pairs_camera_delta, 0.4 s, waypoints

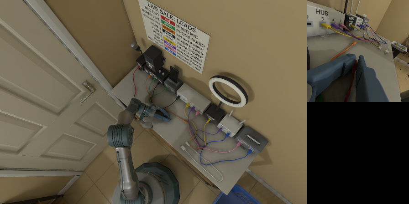R 102 118 1218, 92 39 4, -35 86 -36, 8. Base. Camera 2046, -14 -37 -92

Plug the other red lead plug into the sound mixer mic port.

position x=-18 y=+5 z=+0 rotation rx=-1.2 ry=-3.9 rz=-7.8 grip=-7
